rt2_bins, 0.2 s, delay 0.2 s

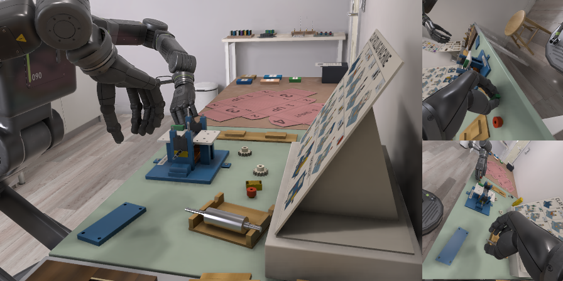R 484 -306 192, 0 0 -100, 26 96 0, 30, tips 15 25 125, 21 69 126, 4 69 125, -13 70 121, -28 72 110. L 414 181 20, 34 -7 -94, 3 100 -6, 4, tips 15 -36 124, 23 -55 126, 6 -56 125, -10 -40 59, -20 -37 55. Base. Camera 805 -881 402, -27 90 -34, 96 27 -5

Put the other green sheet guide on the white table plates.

0 128 128 128 128 128 128 178 128 128 128 128 128 128 128 128 128 128 128 128 128 128 128 128 128 145 128 128 128 255 128 128 128 128 128 128 128 128 128 128 128 128 128 128 128 128 128 128
